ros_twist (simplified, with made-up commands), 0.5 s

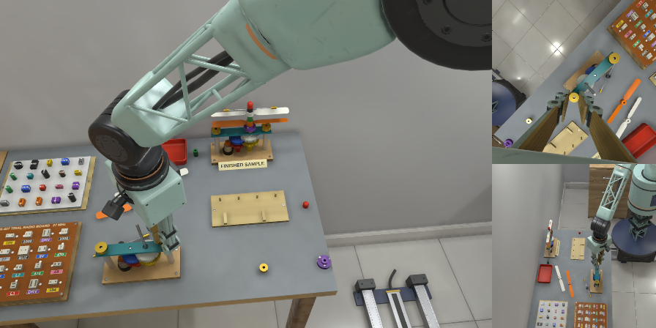R 498 -764 121, 0 0 -100, 12 -99 0, 24. Base. Camera 600 -331 879, -37 -51 -78, -81 58 1

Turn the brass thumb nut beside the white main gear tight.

twist: {linear: {x: 0.000, y: 0.000, z: 0.000}, angular: {x: 0.00, y: -0.01, z: -1.49}}
gripper: {position: 0.000}
cmd_vel: {linear: {x: 0.000, y: 0.000}, angular: {z: 0.000}}
